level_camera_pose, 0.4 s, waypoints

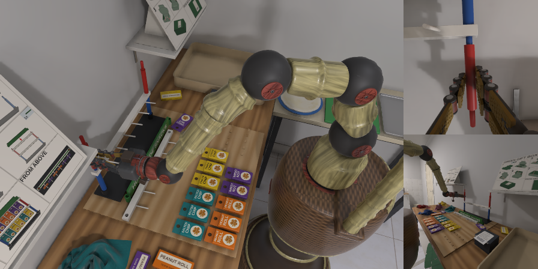R -341 794 575, -94 16 29, -29 0 -96, 19. Base. Camera 1832, 2 76 65, 100 -2 0
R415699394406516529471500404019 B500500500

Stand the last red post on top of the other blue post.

R415701393406516529471500404000
